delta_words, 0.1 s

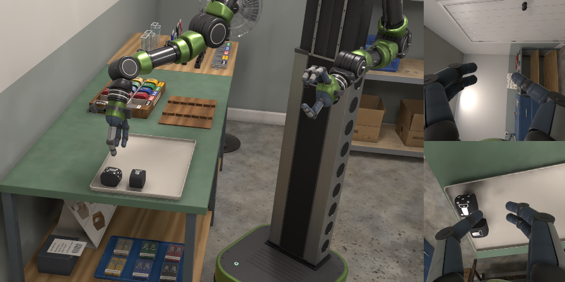R -238 750 1446, 0 100 1, 18 -1 98, 40, tips 0 -29 145, 12 28 147, -12 28 146. L 286 496 1335, -68 -16 -71, -3 98 -20, 55, tips 0 37 135, 12 -35 135, -12 -36 136. Base. Camera 845, 3 44 90, 100 -7 0

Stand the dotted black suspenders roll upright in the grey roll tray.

R up 1 away 3 tipaway 0 open 1t500500500i500500500m500500500 L up 2 away 4 tipaway 0 close 1t500500500i500500500m500500500 B515510500
